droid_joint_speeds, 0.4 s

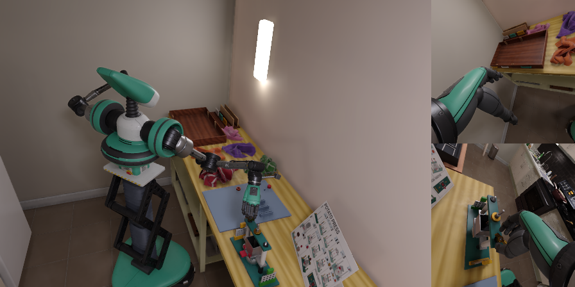R joints 43 22 84 101 -75 -92 43, 17 -696 1063, -1 0 -100, -94 -34 1, 29, tips 15 25 124, 21 69 125, 4 69 125, -12 69 122, -28 71 109. L joints 31 81 -1 129 78 -89 38, 394 314 1250, 0 0 -100, -100 0 0, 96, tips 15 12 123, 21 -106 124, 4 -106 125, -13 -107 122, -28 -104 102. Torso joints 389. Base. Camera -959 -1010 2044, 75 41 -52, 50 -86 4

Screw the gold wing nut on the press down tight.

[-0.06, -0.13, 0.06, 0.29, 0.41, 0.18, -0.73, 0.70, 0.000, 0.000, 0.000, 0.000, 0.000, 0.000, 0.000, 0.000, 0.000, 0.000, 0.000, 0.000, 0.000, 0.000, 0.000, -0.01, 0.00, 0.01, 0.00, 0.00, 0.00, 0.00, 0.00, 0.000, 0.000, 0.000, 0.000, 0.000, 0.000, 0.000, 0.000, 0.000, 0.000, 0.000, 0.000, 0.000, 0.000, 0.000, 0.000, 0.000, 0.000, 0.000]
